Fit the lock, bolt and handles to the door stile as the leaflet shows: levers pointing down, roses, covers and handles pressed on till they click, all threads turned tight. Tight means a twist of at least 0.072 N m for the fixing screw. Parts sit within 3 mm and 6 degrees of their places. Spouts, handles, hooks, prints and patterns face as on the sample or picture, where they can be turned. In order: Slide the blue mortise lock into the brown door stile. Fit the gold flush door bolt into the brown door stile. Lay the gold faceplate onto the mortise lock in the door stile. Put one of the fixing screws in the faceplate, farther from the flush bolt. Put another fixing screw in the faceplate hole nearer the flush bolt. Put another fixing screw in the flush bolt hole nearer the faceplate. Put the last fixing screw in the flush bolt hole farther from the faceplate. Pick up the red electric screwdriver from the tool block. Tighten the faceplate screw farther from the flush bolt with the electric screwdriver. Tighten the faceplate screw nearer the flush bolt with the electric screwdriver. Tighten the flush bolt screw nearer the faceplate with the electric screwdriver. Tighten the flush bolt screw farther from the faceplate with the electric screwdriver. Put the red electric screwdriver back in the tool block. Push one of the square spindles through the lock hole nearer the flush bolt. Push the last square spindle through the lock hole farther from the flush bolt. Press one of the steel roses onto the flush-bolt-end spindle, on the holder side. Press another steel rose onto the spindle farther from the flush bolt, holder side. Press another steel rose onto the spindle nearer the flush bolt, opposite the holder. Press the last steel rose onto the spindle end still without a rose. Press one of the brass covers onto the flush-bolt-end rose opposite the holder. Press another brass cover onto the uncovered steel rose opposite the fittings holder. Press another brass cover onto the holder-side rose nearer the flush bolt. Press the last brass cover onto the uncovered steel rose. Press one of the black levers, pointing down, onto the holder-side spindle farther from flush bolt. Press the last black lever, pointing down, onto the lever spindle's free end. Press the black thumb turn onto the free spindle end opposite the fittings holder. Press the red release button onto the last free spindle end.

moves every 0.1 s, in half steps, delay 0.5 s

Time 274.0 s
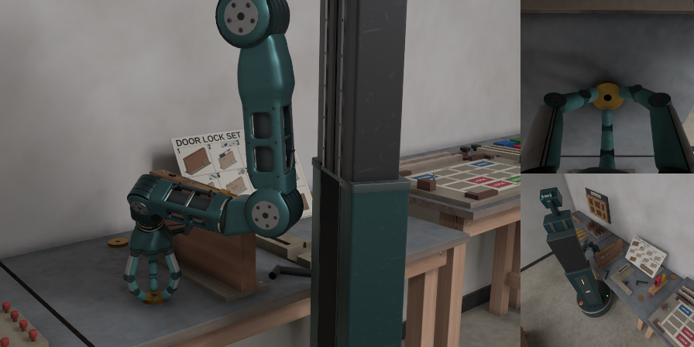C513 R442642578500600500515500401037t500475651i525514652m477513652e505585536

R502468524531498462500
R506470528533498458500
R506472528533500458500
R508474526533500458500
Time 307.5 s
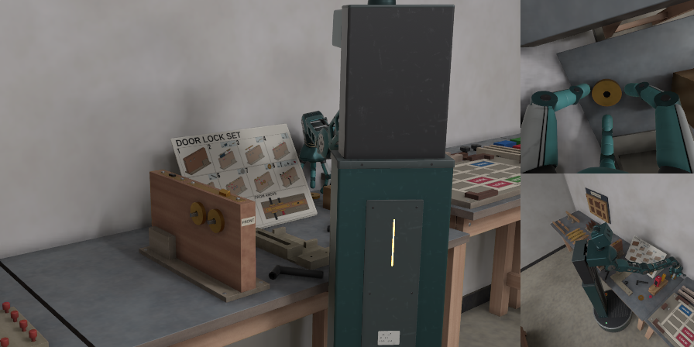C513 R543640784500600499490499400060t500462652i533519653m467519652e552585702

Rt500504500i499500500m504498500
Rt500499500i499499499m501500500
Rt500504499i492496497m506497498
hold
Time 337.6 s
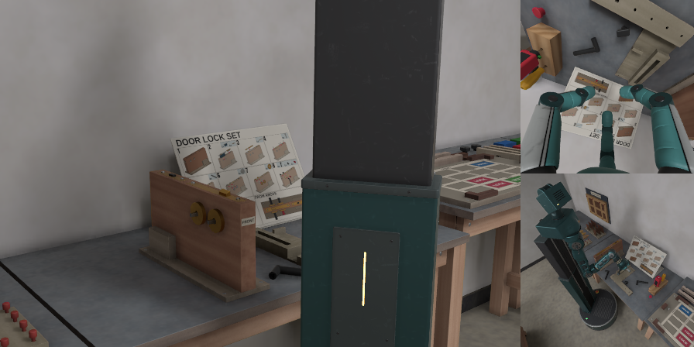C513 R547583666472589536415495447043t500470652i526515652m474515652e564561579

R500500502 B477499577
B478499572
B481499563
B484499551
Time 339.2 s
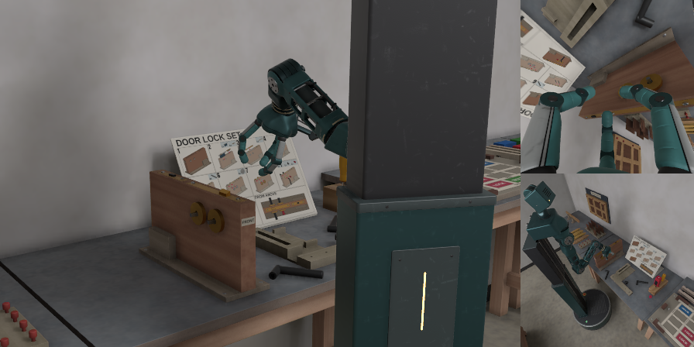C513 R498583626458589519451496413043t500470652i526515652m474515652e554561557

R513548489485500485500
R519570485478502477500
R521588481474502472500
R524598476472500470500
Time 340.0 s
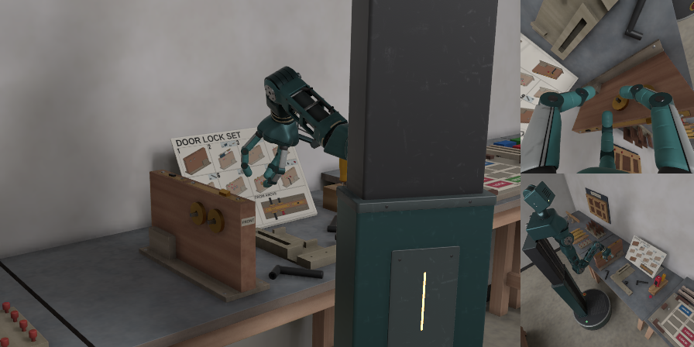C513 R501592623467594511450493414043t500470652i526515652m474515652e553561558

R513568485483498481500
R508544493489498489500
R504524498
R502512498
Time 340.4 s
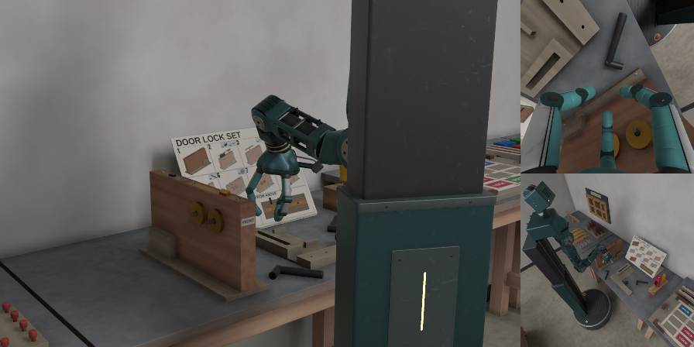C513 R506613618489599490448486416043t500470652i526515652m474515652e550561562

hold
R500502500
hold
hold
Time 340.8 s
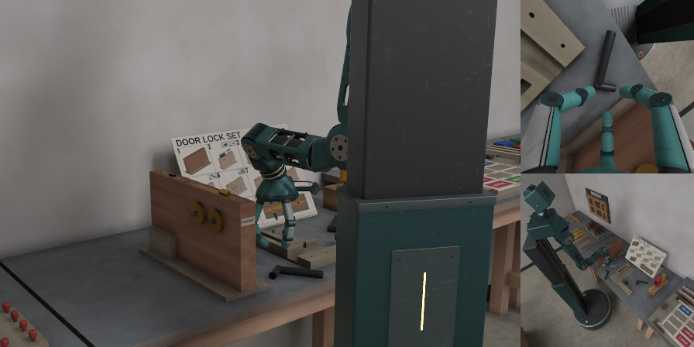C513 R510628614503597477446482417043t500470652i526515652m474515652e545561566

R500500500
hold
hold
R500498498
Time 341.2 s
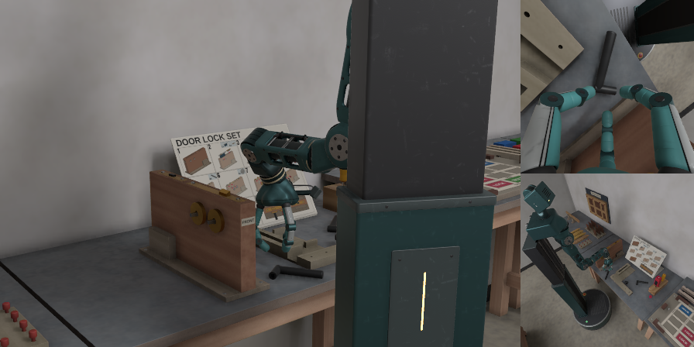C513 R510629613504597477446482417043t500470652i526515652m474515652e545561567

R500496498
R500498500
R500502500
hold
R500502500
hold
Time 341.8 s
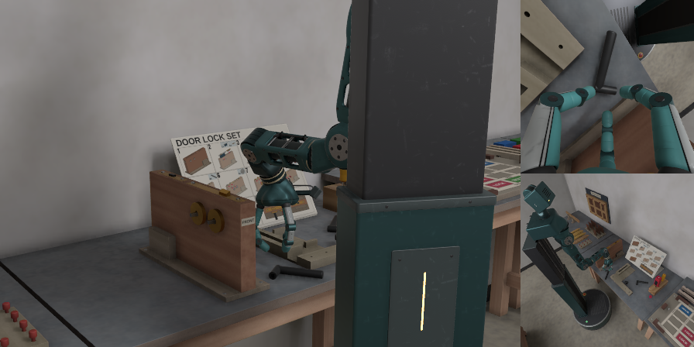C513 R510629613504597477446482417043t500470652i526515652m474515652e545561567

hold
hold
R498510502
R496522502
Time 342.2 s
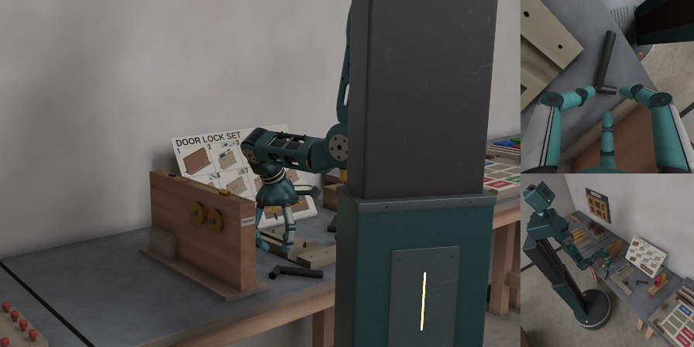C513 R510629613504597477446482417043t500470652i526515652m474515652e545561566

R494538504502502500500
R494548506
R494546506
R496536504t500502500i498499500m502499500
R498526502t500504500i497498500m504498500
R500518500t500504500
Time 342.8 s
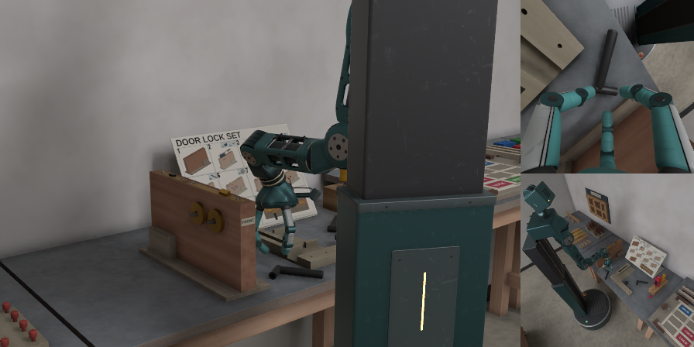C513 R509631614504597477446482417043t500470652i526515652m474515652e544560567

R500512500t500504500i497498500m504498500
R500506500t500504500i497498500m504498500
Rt500504500i497498500m504498500
Rt500503500i497498500m504498500
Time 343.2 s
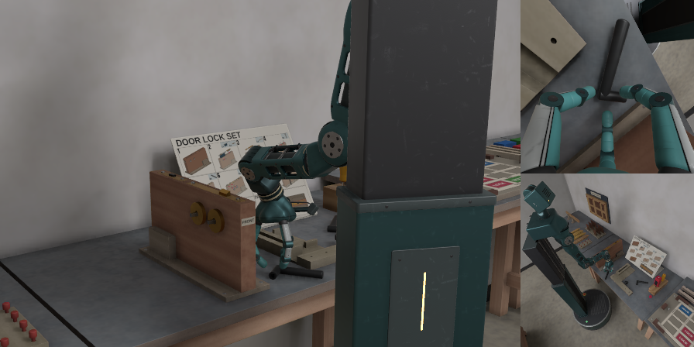C513 R508640615504597477446483418043t500470652i526515652m474515652e542560570

Rt500503500i497498500m504498500
Rt500503501i501500500m504498500
Rt500503501m504498500
Rt500498501m504498500
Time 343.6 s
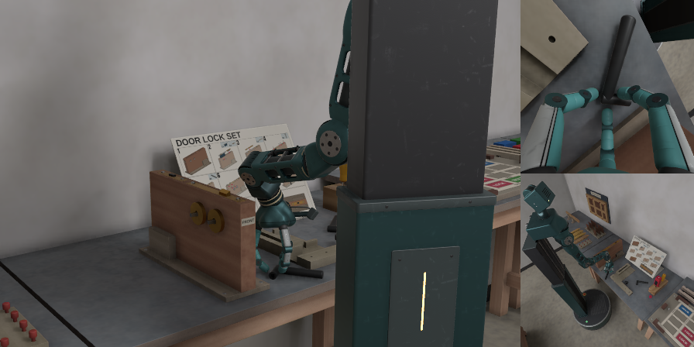C513 R508643615504598478446484418033t500476652i522513652m479512652e541560571

Rm504498500
Rm504498500
Rm504497500
Rt500505498i492496497m507496496
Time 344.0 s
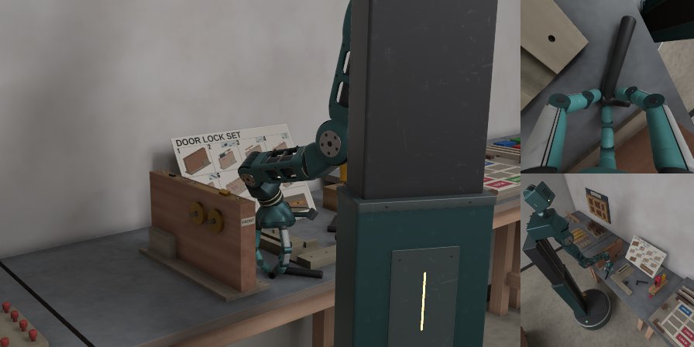C513 R508643615504598478446484418024t500480652i520511652m483510652e541560571

Rt500517492i478487488m521488485
Rt500527484i466480476m531482472
R500498498t500526483i465480473m533481469
R500488498t500525484m533481470
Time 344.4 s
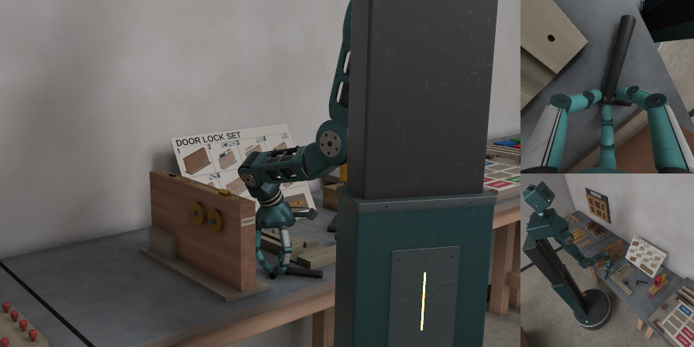C513 R508643615504598478446484418022t500481652i521512652m487507653e541560571

R498476500500502500500t500524485m532482471
R492466505500508494500
R486460505503516488500t500519489i471484480m527485478
R490450501515530487500t500517491i473485482m525486481
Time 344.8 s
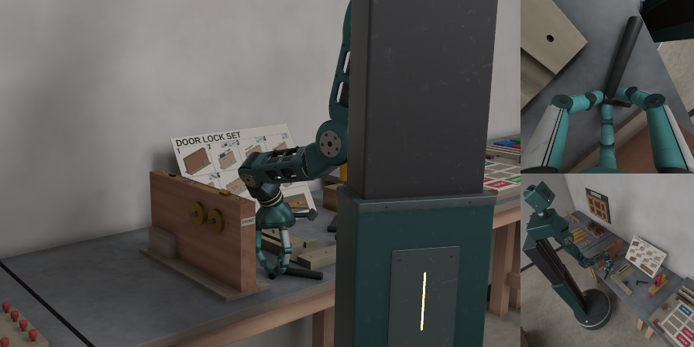C513 R508643615504597478446483418015t500485650i519511651m490506651e541560571

R501442492527542490500t500520489i470483479m528484478
R513436481538542501500t500523486i467482475m531483473
R518432477543534511500t500524485i465481474m532482472
R517434479542518523500m532482472
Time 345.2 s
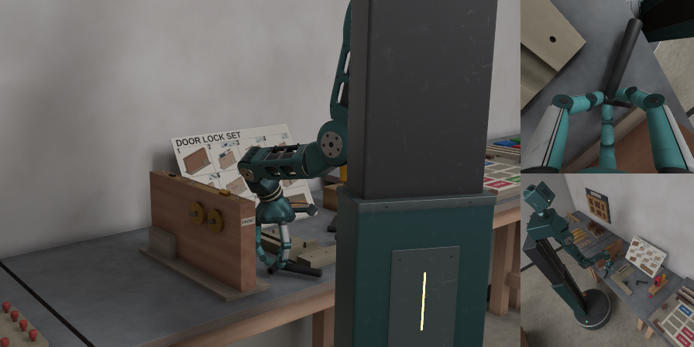C513 R508639615504597477444484419014t500486650i519511651m490505650e541560570

R507440485540502529500i465481473m532482472
R493450492536484532500
R482462495536470532500
R476476498536462528500i465481473m532483472
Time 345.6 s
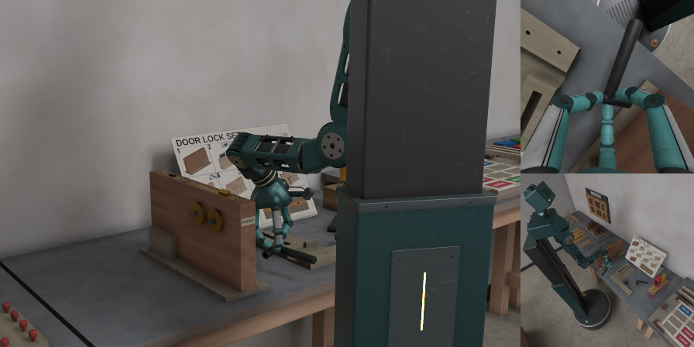C513 R507628614506600494424500435015t500486650i519511651m490505650e543560567

R476486500538460525500i465481473m532483472
R482494501542468527500i465481473m532483472
R490500503542478531500i465482473m532483472
R496502504537490536500i465482473m532483472
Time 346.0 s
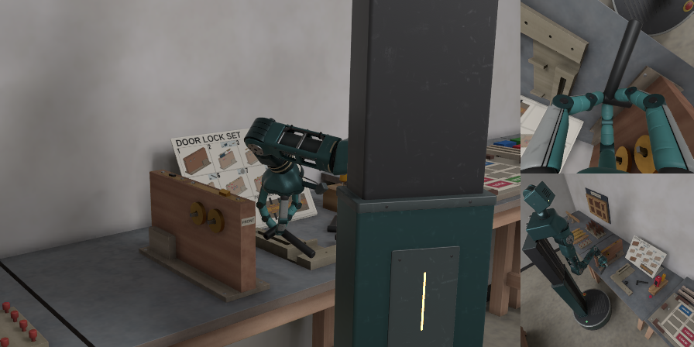C513 R508615612487597522421504438014t500486650i519511651m491505650e559561555

R498500504531498542500i464482473m532483473
R500498504523504549500i464482473m532483473
R500496504518506553500i464482472m532483472
R500496502510508557500i464482472m532483472
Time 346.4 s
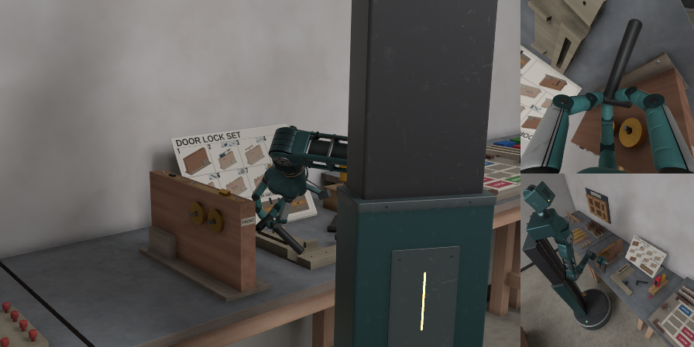C513 R503611612461583541438510422014t500486650i519511651m491505650e575558549

R500498500504508560500i464482472m532483472
R502500500498506556500i464482472m532483473
R500502500495506550500i464482472m532483473
R498502498495506536500i464482472m532483473
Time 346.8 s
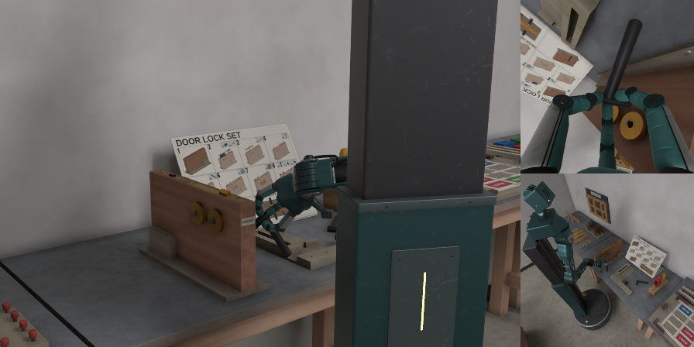C513 R502611614440557556438510422014t500486650i519511651m491505650e584555548

R494500494496504524500i464482472m532484473
R494498494i464482472m532484473
R496500496i464482472m532484473
R496500498i464482472m532484473
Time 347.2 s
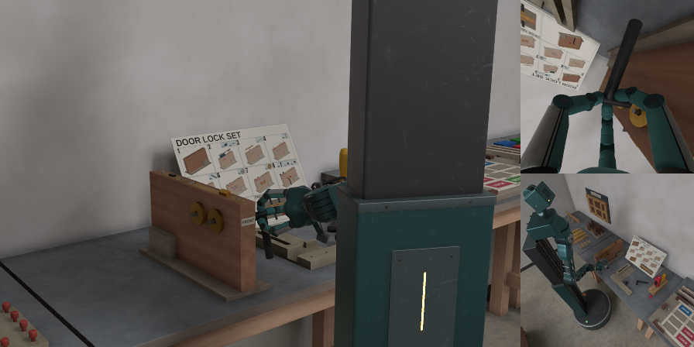C513 R501609614425527561435488425014t500486650i519511651m490505650e585554548

R498500498500500500500i463483472m532484473
Ri463483472m532484473
Ri463483472m532484473
Ri463483471m532484473
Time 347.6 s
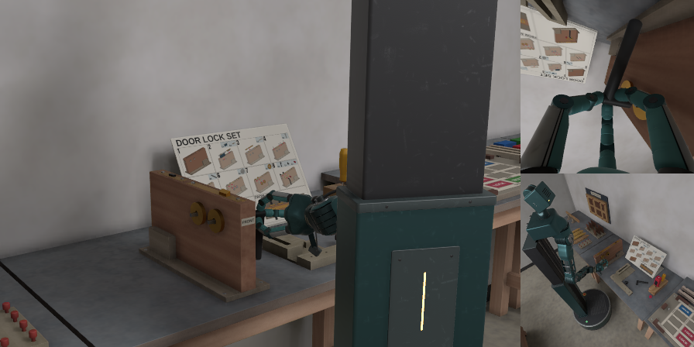C513 R501609613423514562437473428014t500486650i519511651m490505650e583555550

Ri463483471m532484473
Ri463483471m532484473
R496496498506500496500i463483471m532484473
R494492494510500493500i463483471m532484473
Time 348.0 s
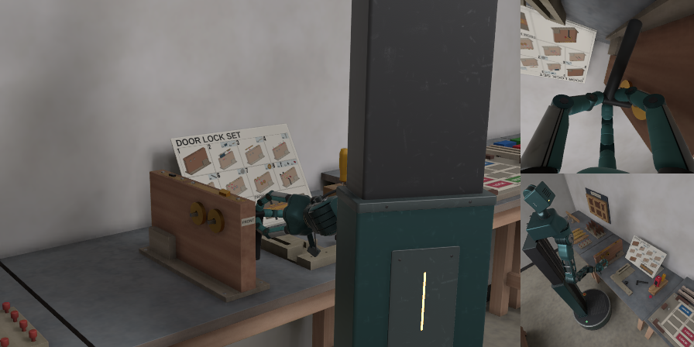C513 R500609613423514562436473428014t500486650i519511651m490506650e583555551

R489490493510500493500i463483471m532484473
R489494493506500494500i463483471m532484473
R489496493i463483471m532485473
R489498493i463483471m532485473
R489500493i463483471m532485473
R489500491i463483471m532485474
R487500491i463483471m532485474
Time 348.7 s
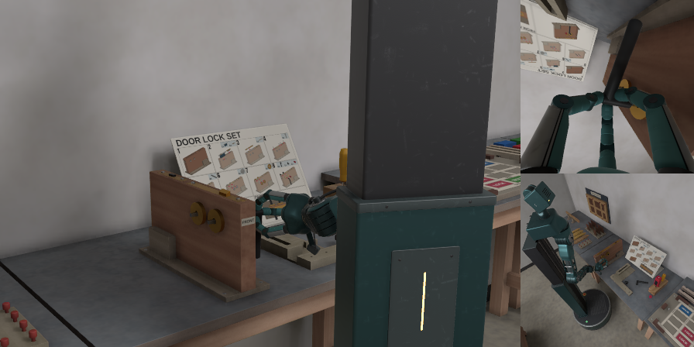C513 R499608612424514563436479426014t500486650i519511651m490506650e583556553

R487500489i462483471m532485474
R485500489i462483471m533485474
R485498487i462483470m533485473
R481498485t500523485i463484470m533485473
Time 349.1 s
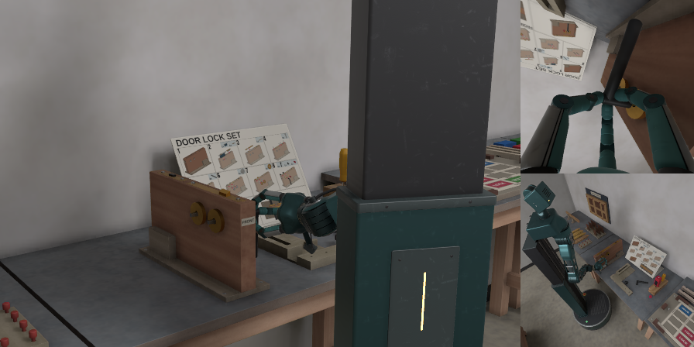C513 R497608610424514563435481426014t500486650i519511651m490506650e582556556

R477498484i463484471m533485474
R479498483t500525484i467481474m532481471
R479498483
hold
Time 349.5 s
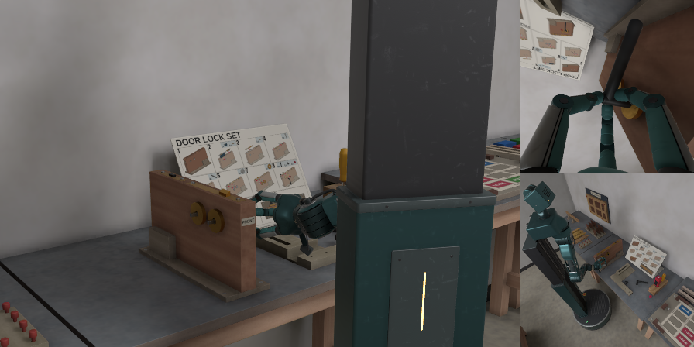C513 R495608609424514564435481427014t500486650i518511651m490506650e580557559

hold
R485498489
R492498495t500519489i474485482m526485480
R498498496t500507497i490494496m510494495
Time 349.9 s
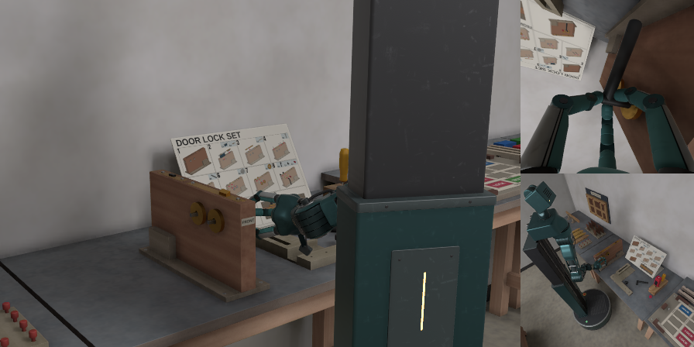C513 R495608609425515565433482428014t500485650i518510651m490506651e579557560

R502500500t500499500i501500500m499500500
R502500500t500499500
R502500500t500498499i501501499m499501499
R504500498t500498500i502501500m499501500
R510498495t500494500i505503500m494504500
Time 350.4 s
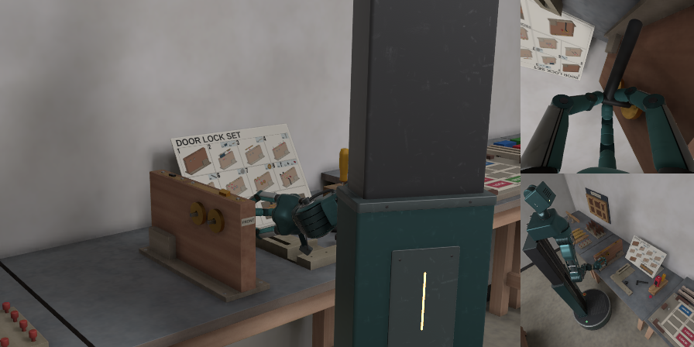C513 R495608609425515564434481427015t500485650i518511651m490506651e579557559

R517496489t500492502i506504501m488507501
R529496482t500492502i504502501
R543494485i501501501
R552494494498504502500t500496500i501500500m496502500
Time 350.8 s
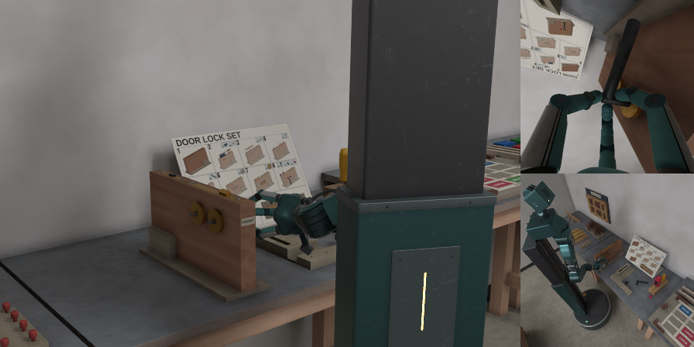C513 R495608608424514563435481426019t500482650i520511651m488507651e581557558

R551498511486518507500t500497500m497502500
R544502523475534512500t500497500
R536504528471548514500
R532506526471552516500
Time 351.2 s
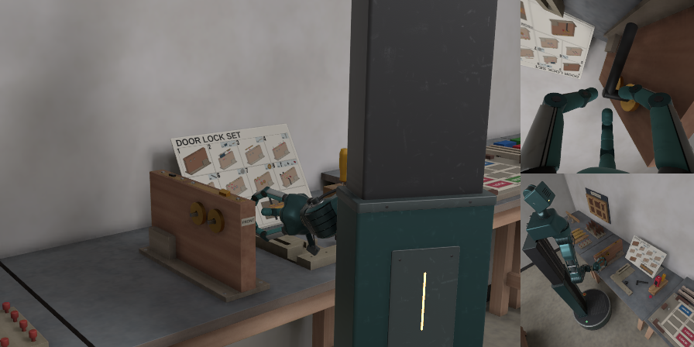C513 R499607606424514563435481426037t500474652i525515652m478513652e584556561

R528508526471554518500
R528510526473554518500
R528510526475554518500
R530510526477554518500
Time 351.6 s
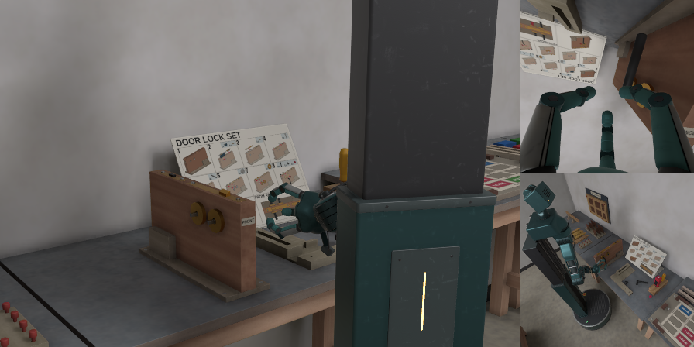C513 R510607609434518573426469440043t500470652i525515652m474515652e589553564

R532510526479556519500
R534510526479556519500
R536510526481556521500
R540510527481558521500
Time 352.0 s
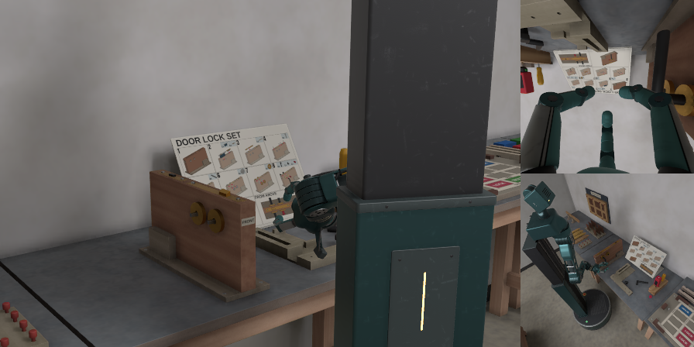C513 R517609615462528588415451479043t500470652i526515652m474515652e584555558

R544510527484558523500
R548508527486558525500
R554508524488558527500
R558508524490560529500
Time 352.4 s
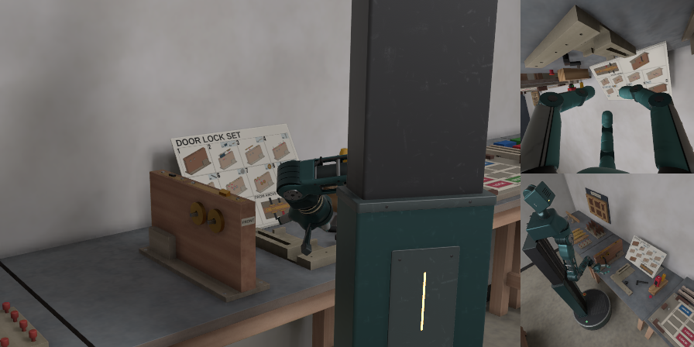C513 R525611620494539592423439520043t500470652i526515652m474515652e576558553

R564508522492562531500
R567508519496562532500
R573508515498562532500
R577506511500564532500
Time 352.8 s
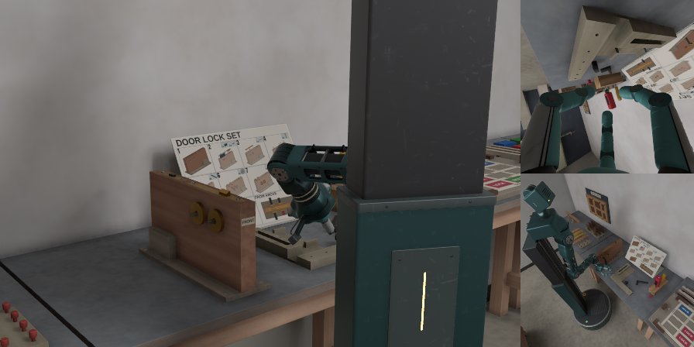C513 R535614625523550584450432554043t500470652i526515652m474515652e567560550

R581506506504566534500
R580506502508566535500
R582506498512568533500
R584504494514570533500
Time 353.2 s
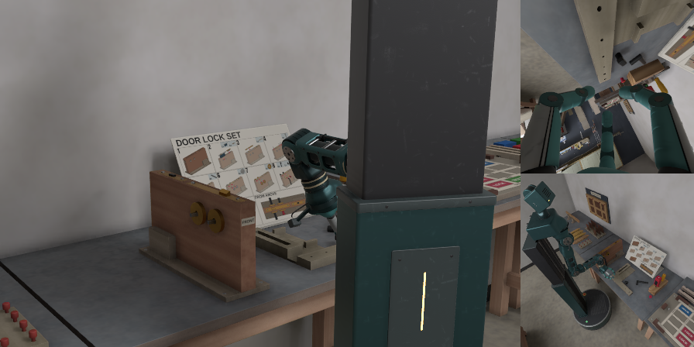C513 R549616629543561566494429570043t500470652i526515652m474515652e560560549

R584504490518570531500
R583504486520570529500
R583502484520572527500
R585502482522572527500
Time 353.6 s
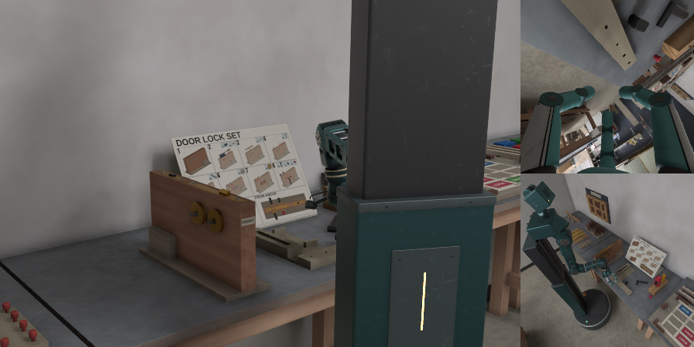C513 R566618629553572546543431558043t500470652i526515652m474515652e555561549

R585502480524574524500
R585502478524574524500
R585502478524574522500
R587502476521574521500
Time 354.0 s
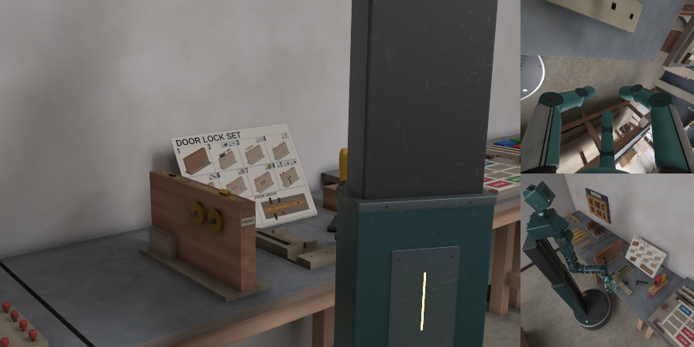C513 R583619627554579528578440519043t500470652i526515652m474515652e551561549

R589502476519576521500
R587502476519574521500
R579500481517566517500
R565500483513554515500
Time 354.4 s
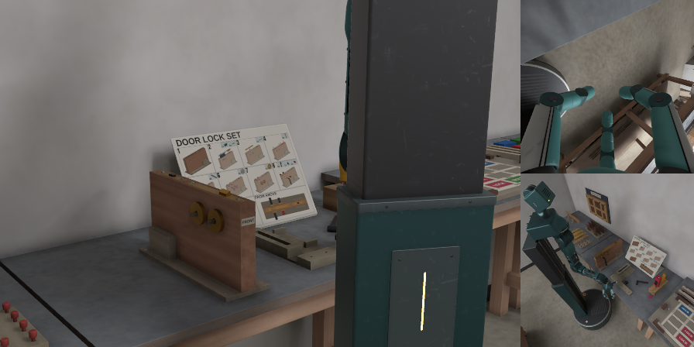C513 R600619622549586513584457466043t500470652i526515652m474515652e549561553

R545498489509538509500
R528498492506524506500
R512500497
hold
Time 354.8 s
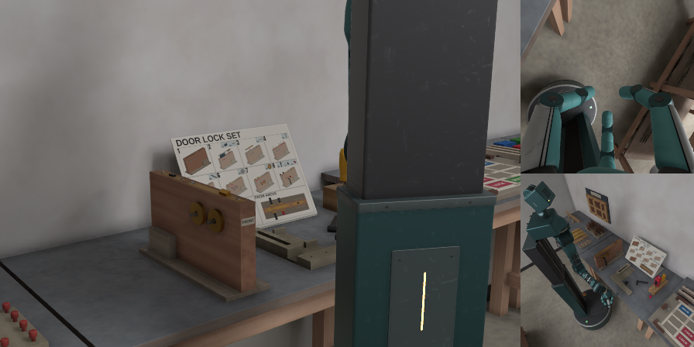C513 R618620617540592502558477422043t500470652i526515652m474515652e553561559

R500500500500500500500
hold
B501500501
B506500507
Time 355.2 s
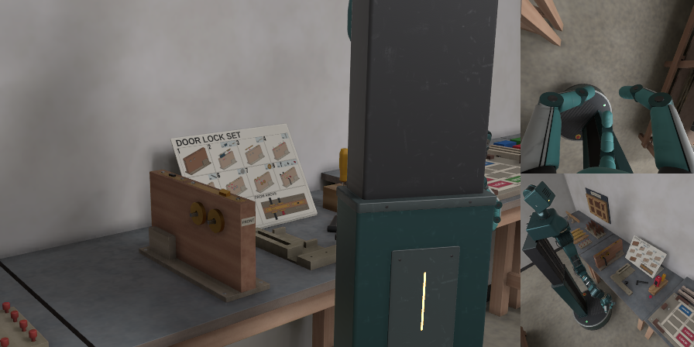C513 R626620614533594499538485409043t500470652i526515652m474515652e558561562

B515500520
B526501535
B536502549
R497502508 B545502559
B552503567
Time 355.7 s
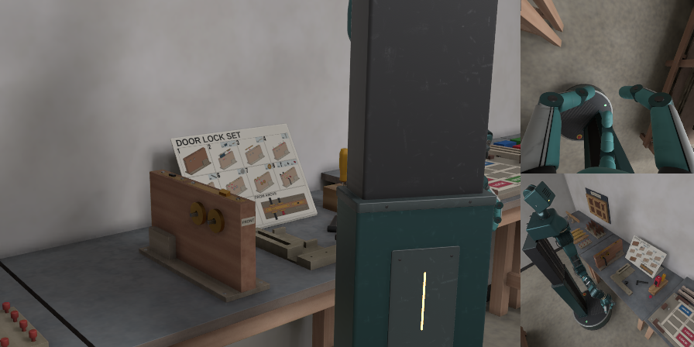C513 R626620615533594499538486409043t500470652i526515652m474515652e559561563

B556503573
B558504578
R496498500 B557504576
B555504573
